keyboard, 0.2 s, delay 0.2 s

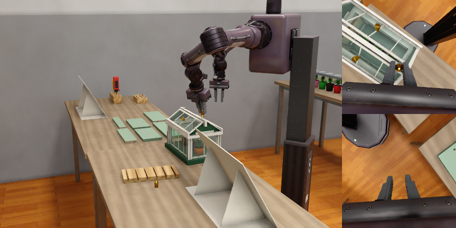R 282 521 2289, 0 100 0, -95 0 30, 26. L 150 475 1857, 24 93 30, 79 0 -62, 16. Base. Camera 732, 0 26 97, 100 1 0

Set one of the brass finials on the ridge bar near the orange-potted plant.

L> x15
